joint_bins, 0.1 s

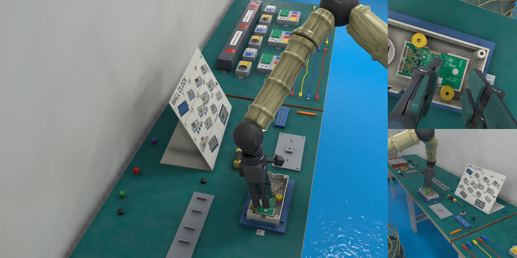R joints 117 20 51 114 -59 -62 59, 570 -3 76, -25 -6 -97, -21 98 0, 36. Torso joints 617. Base. Camera 227 1042 1105, 40 -71 -58, -87 -49 0

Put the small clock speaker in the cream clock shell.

129 132 126 129 127 128 127 101 127 128 128 128
